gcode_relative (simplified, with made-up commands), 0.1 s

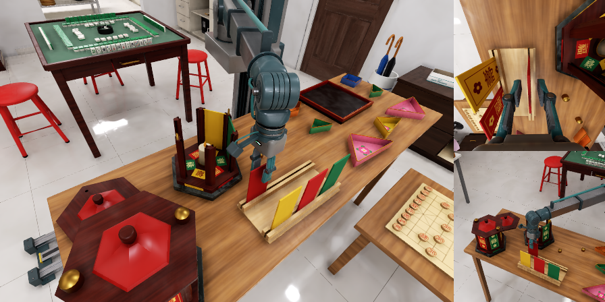R 323 841 136, -1 3 -100, 22 -97 -3, 30. Base. Camera 574 1157 577, -31 -65 -69, -92 39 5

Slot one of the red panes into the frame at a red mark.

G91 G1 X0.0 Y0.0 Z0.0 A0.0 B0.0 C0.0 S0.0
